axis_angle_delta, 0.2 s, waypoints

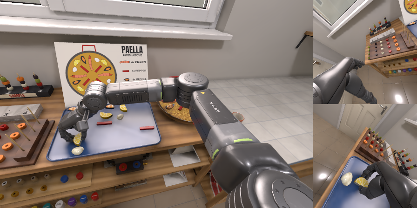R 545 -40 20, 0 0 -100, 54 84 0, 23, tips 15 28 124, 24 66 126, 7 66 125, -10 40 64, -21 39 57. L 443 400 240, 0 0 -100, -100 0 0, 96, tips 15 12 123, 21 -106 124, 4 -106 125, -13 -107 122, -28 -104 102. Base. Head -39 34. Camera 139 -54 483, 56 -52 -65, -62 -78 10

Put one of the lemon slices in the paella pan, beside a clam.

right position: 0.0 0.0 0.2; gripper: 0.7; thumb: 0.1 1.2 -0.3; index: -0.1 -0.7 -0.2; middle: -0.1 -0.7 -0.2; ring: 0.0 0.0 -0.3; little: 0.1 0.0 -0.2
left position: 0.0 0.0 0.0; rotation: 0.95 -0.32 -0.05 0.1
base: 0.0 0.0 0.0
head: 0.2 0.0
